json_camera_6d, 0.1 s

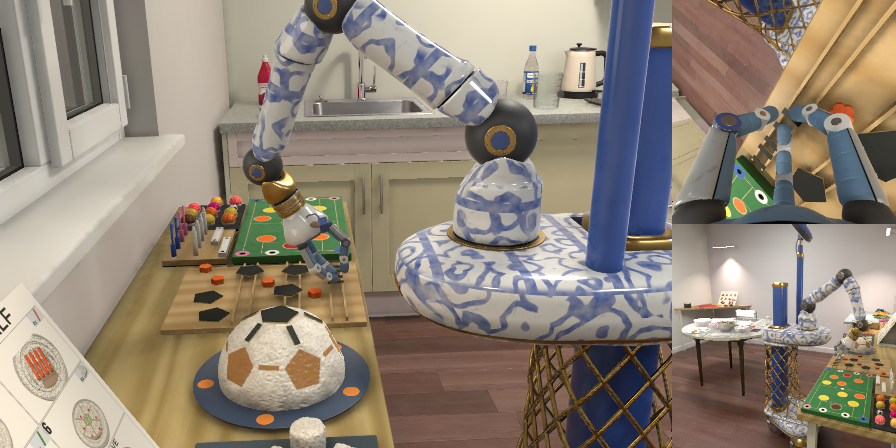R -1 92 1301, 54 80 28, -84 52 13, 16, tips 0 -16 146, 14 8 146, -14 8 146. Base. Camera 536, -2 -95 -31
{"arm": {"position": [-0.001, 0.092, 1.301], "rotation": [0.043, 0.311, -0.950, -0.843, 0.521, 0.132], "gripper": 0.016, "thumb": [0.000, -0.016, 0.146], "index": [0.014, 0.008, 0.146], "middle": [-0.014, 0.008, 0.146]}, "base": [0.000, 0.000, 0.000]}

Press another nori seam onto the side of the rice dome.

{"arm": {"position": [-0.001, 0.098, 1.303], "rotation": [0.043, 0.311, -0.950, -0.843, 0.521, 0.133], "gripper": 0.007, "thumb": [0.000, -0.012, 0.146], "index": [0.010, 0.006, 0.146], "middle": [-0.010, 0.006, 0.146]}, "base": [0.000, 0.000, 0.000]}
